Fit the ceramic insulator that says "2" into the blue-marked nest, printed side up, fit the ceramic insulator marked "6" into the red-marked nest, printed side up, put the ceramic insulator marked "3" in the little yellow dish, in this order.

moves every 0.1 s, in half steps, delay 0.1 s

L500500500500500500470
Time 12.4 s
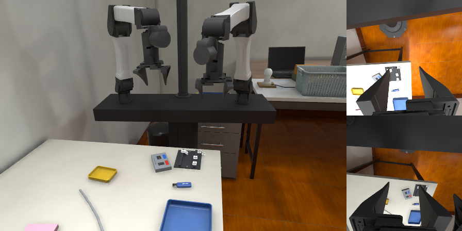C524 R479557467500600501600501490075 L537567447500600499599500489075

L496506492500492500500
L491518482500476500500
L484532470500458500500
L478544457500438500500
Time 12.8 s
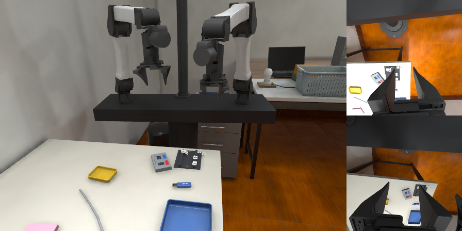C524 R479557467500600501600501490075 L536568445500600499600500497045

L474556450501424498500
L469566446501412498500
L467574445501406498500
L467580445500404500500
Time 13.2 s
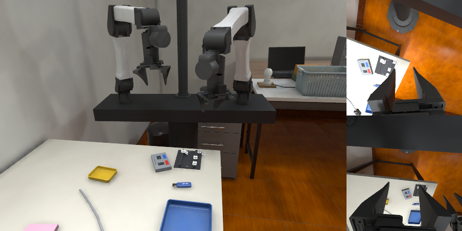C524 R479557467500600501600501490075 L531577437501600500591499540045

L470584448502404501500
L474588452503404499500
L475586460503408499500
L476582471503416499500
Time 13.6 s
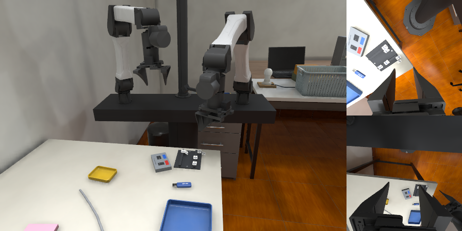C524 R479557467500600501600501490075 L526591428501600500556499583045

L483570480500430500500
L487558487500446500500
L491542495500466500500
L494524500502482501500
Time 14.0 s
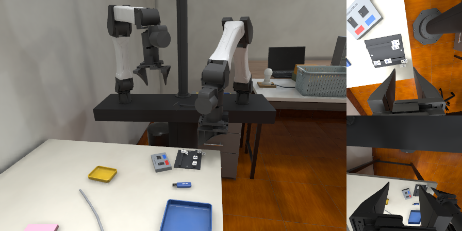C524 R479557467500600501600501490075 L523602424500600500519500598045

hold
hold
L499508504500500500484
L497514501494500500500
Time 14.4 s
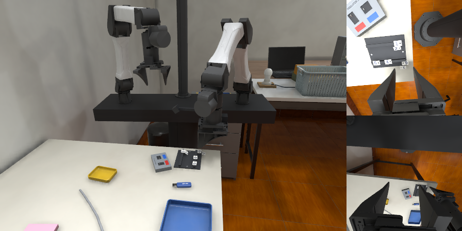C524 R479557467500600501600501490075 L523603424500600500514499599045

L497520501487500502500
L499528504
L501532504494500500500
L499524502
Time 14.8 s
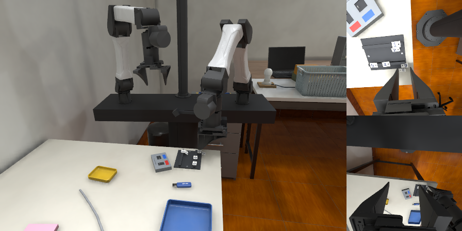C524 R479557467500600501600501490075 L523608425500600496514504599029

L498518499
hold
hold
hold
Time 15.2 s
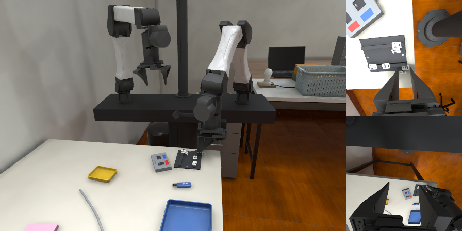C524 R479557467500600501600501490075 L522609424499600495514505599029

L501514504503502499500
L501520504503504499500
L499522504
L499520504
L499516504
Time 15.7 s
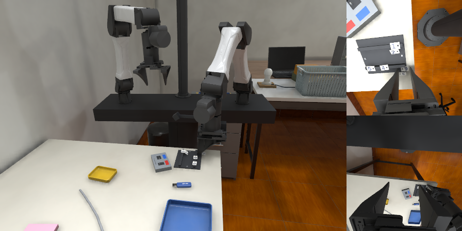C524 R479557467500600501600501490075 L523612424500600496515504599029

L499516504
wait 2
L501514503
L499512504500502500497
hold
L501512504502500501497
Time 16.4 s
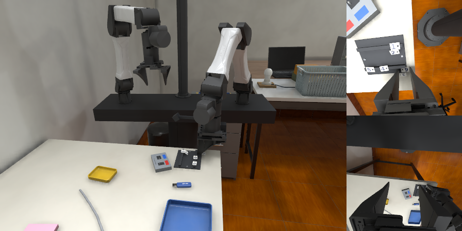C524 R479557467500600501600501490075 L522612424499600495516505599026

hold
L500512506503502499497
hold
L503512505503500499497
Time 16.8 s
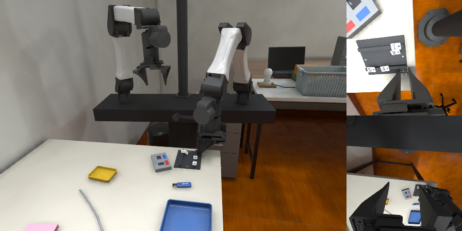C524 R479557467500600501600501490075 L522612424499600495516505599020

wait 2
L502512507503502499496
L502512507503502499509
hold
L502512507503500499500
hold
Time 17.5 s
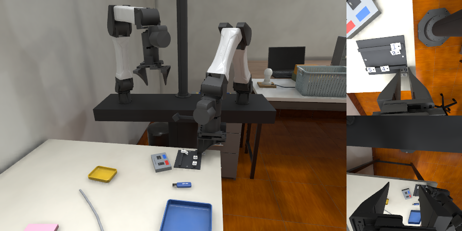C524 R479557467500600501600501490075 L522612424499600495516505599020

hold
L506500502
L509486497500500500500
L507474498
L501464496500502500500
L487466500499512502500
L473474506499526502500
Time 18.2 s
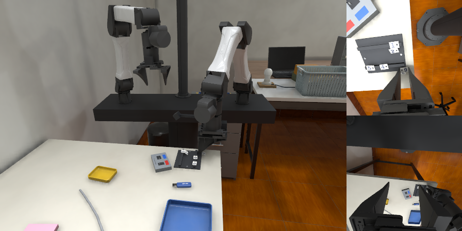C524 R479557467500600501600501490075 L523610425500600496516504599020

L456478513500544500500
L438478518502560501500
L423484517502574501500
L419492516504582499500
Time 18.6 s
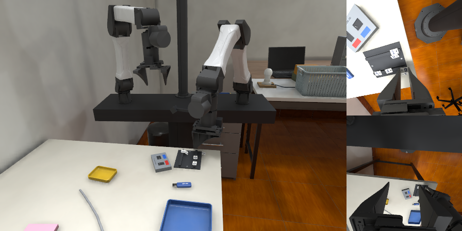C524 R479557467500600501600501490075 L517605426499600496537504593020

L417502517505584497500
L417512517503584497500
L424522520503580499500
L439532520503572499500
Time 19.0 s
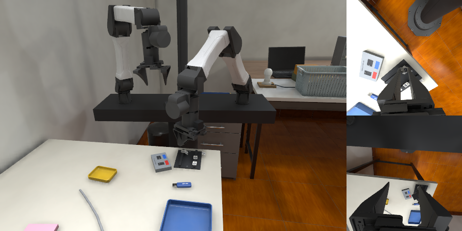C524 R479557467500600501600501490075 L503605428498600498576503565020

L457536516503558499500
L474536510503544499500
L484532503501526498500
L491528501500514500500
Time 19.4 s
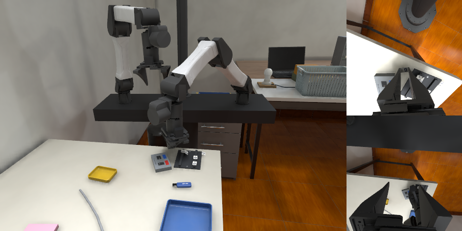C524 R479557467500600501600501490075 L494610430498600500594502534020

L494526500
L494520500
L496518501
hold
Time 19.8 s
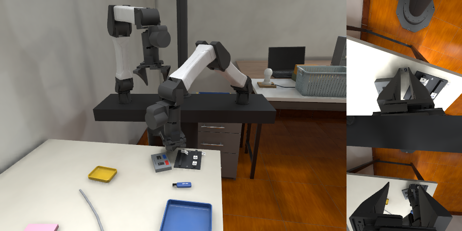C524 R479557467500600501600501490075 L493613430498600499596502529020

hold
L497520503500502500510
L497520503500500500506
L499520504
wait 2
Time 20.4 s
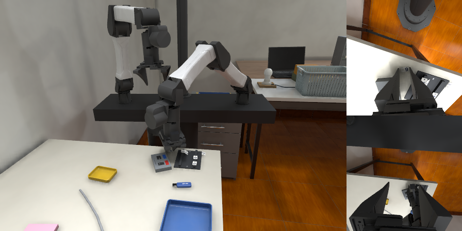C524 R479557467500600501600501490075 L493613430497600499596503528026

hold
L501502504
L505484504
L523464501
L542442499499500502519
L573424494497500503500
L605420494
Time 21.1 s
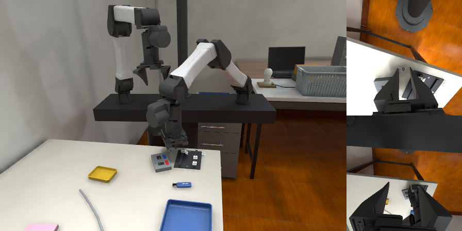C524 R479557467500600501600501490075 L496609430498600500596501528040

L628430501
R503502497500498500470 L642446510498500499500
R512510483501486498500 L649458512
R522522463501470498500 L652464511
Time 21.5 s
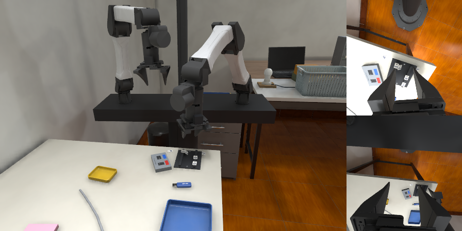C524 R479557467500600501600501491061 L516597430497600498596503529045

R539540437501448496500 L652468505501500498500
R551556420501430496500 L651472500
R564574407501416496500 L651474502501500498500
R572588401501406496500 L655474508
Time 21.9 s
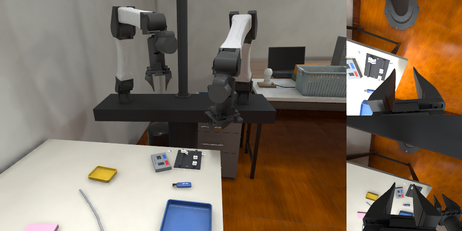C524 R484563459500600502599499516045 L542591431499600498596502529045

R572600399504400495500 L658476513501500498500
R568606400504400495500 L659480515
R563612401500400494500 L655484516503502499500
R563616401497402491500 L650488517
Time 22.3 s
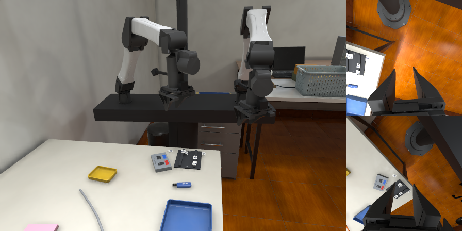C524 R495577443500600505575496566045 L568588432500600498596501529045

R557612409495408490500 L636490514503500499500
R548602421497416491500 L620494511503500499500
R539586439496432492500 L596498510
R533570456494448492500 L574502505502500501500
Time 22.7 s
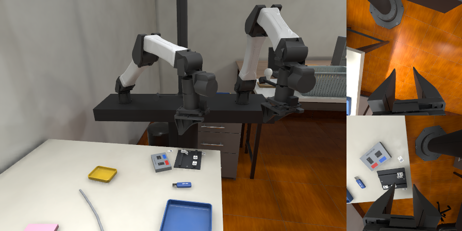C524 R504596428501600505531495595045 L592586434501600500596499529045

R523548474496468492500 L547504505
hold
hold
hold
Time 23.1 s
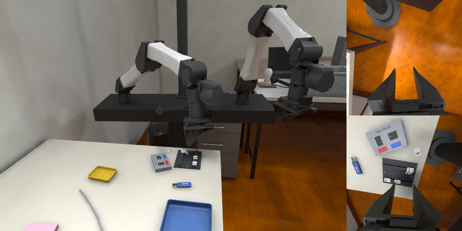C524 R508603422504600503508496600045 L602587434501600500596499529045

R492530512507500504485 L502502501
R485538520511500506500
R486544525513500506500
R486550523514500509500
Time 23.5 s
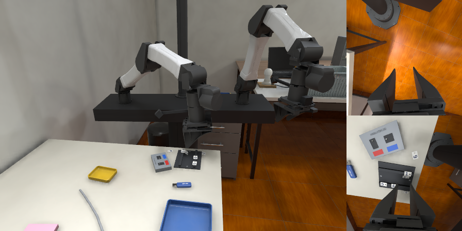C524 R508604422504600503508496600030 L602587434501600500596499529045

R492548518
R499532508
hold
hold
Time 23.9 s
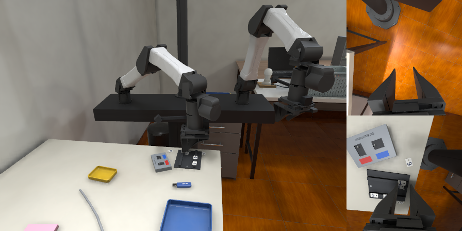C524 R507609425501600507508492599030 L602587434501600500596499529045

R503506499501500498500
R508484494496500494500
R514478494494500494500
R517478493491504495525
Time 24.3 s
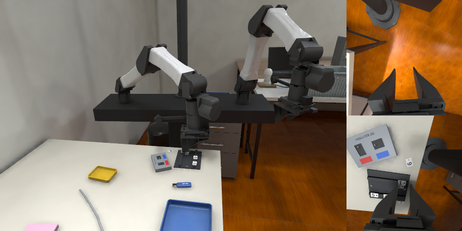C524 R507608424502600507508493599030 L602587434501600500596499529045

R523480493486506498500
R527482494484508499500
R522484497487506500500
R513490498
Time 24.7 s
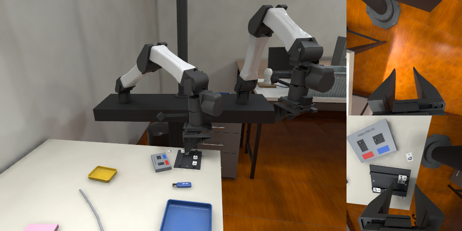C524 R510607424502600500511499599055 L602587434501600500596499529045

hold
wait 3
R502508501499510502506
R503522505499518502500
R500532506501518503500
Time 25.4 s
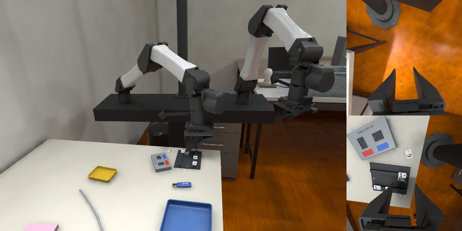C524 R511606424502600499513500599055 L602587434501600500596499529045

R497536510504510506500
R495536509
R491530508504502506500
hold
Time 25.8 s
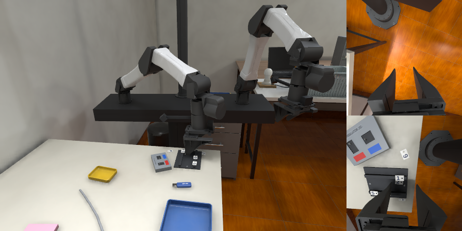C524 R511611425500600500520500598061 L602587434501600500596499529045

hold
R499508502502500501489
R498504499500500500476
R499504502
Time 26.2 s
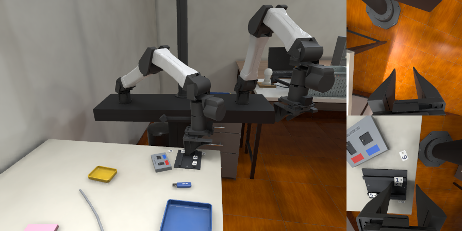C524 R510611425500600501521499598051 L602587434501600500596499529045

R501504503500500500489
hold
hold
hold
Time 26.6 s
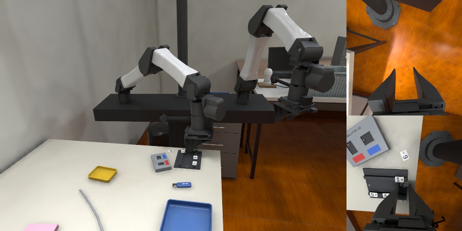C524 R510611425500600500520500598026 L602587434501600500596499529045

R495504503504496499500
R493504502506492500500
R494508504506490500500
R494510504
R494512504504498501500
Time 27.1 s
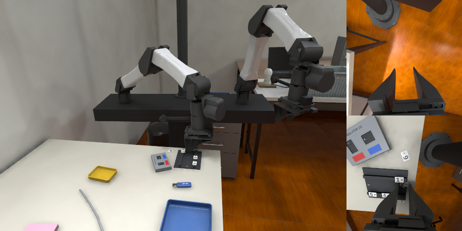C524 R510611425500600502517498599026 L602587434501600500596499529045

hold
R495512503504500501497
hold
hold
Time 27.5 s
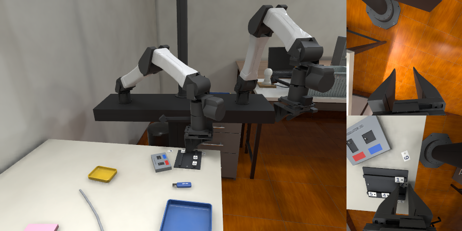C524 R510611425500600502516498599023 L602587434501600500596499529045

R494510504504500501497
hold
R496512505504500501497
hold
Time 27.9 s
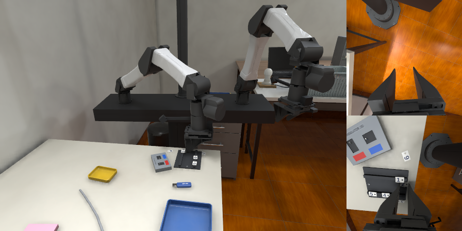C524 R510611425500600501516499599019 L602587434501600500596499529045

hold
R494512504506500502496
R494512504504500501509
R496510505504500501500
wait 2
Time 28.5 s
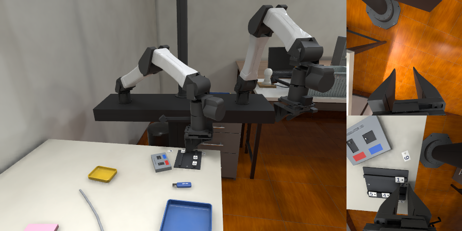C524 R510611425500600502516498599020 L602587434501600500596499529045

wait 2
R497496501501500498509
R501482496499500497500
R504470495497500497500
R505462491494502494500
R497468489495514496500
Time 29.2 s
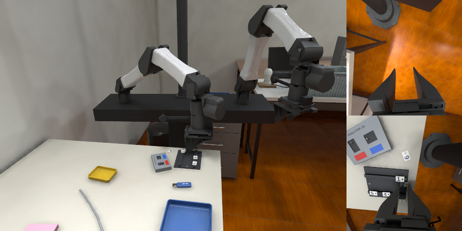C524 R510610424500600501516499599020 L602587434501600500596499529045

R490482493497530501500
R482482490497552503500
R477482486495568503500
R473480481494582500500
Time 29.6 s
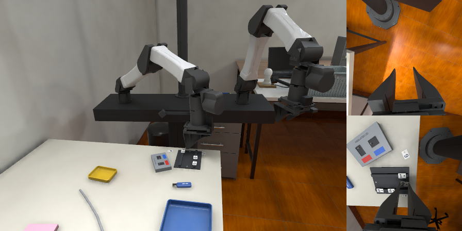C524 R508606424500600500530500595020 L602587434501600500596499529045

R469480479492590499500
R464480480492594499500
R464478480492596499500
R460490487499598502500
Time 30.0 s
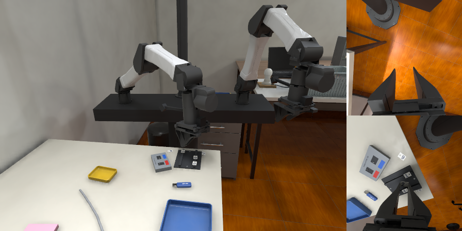C524 R504603420499600496572503569020 L602587434501600500596499529045

R459500491505598504500
R457496488505596504500
R461490483501596503500
R463490478497596501500
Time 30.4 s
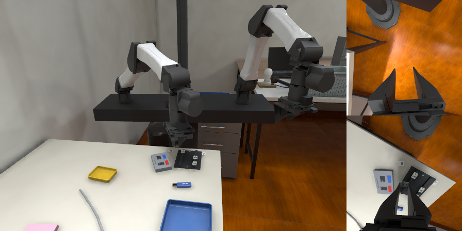C524 R497602419495600500598505519020 L602587434501600500596499529045

R462496481499596502500
R460506487503596503500
R460508487503598503500
R461508490501598503500
